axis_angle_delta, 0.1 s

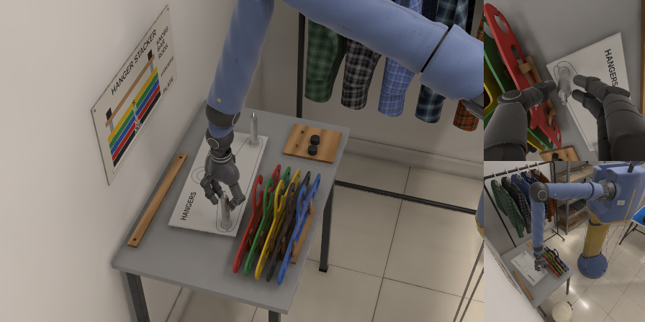R 338 -860 897, 0 -1 -100, 14 -99 1, 29, tips 0 -26 177, 15 25 178, -15 25 178. Base. Camera 1211 302 2504, -45 -55 -71, -75 66 -3

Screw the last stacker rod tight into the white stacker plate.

position: 0.1 0.0 0.0; rotation: -0.25 0.34 -0.91 0.1; gripper: 1.8; thumb: 0.0 0.6 0.0; index: 0.0 -0.5 0.0; middle: 0.0 -0.6 0.0
base: 0.0 0.0 0.0
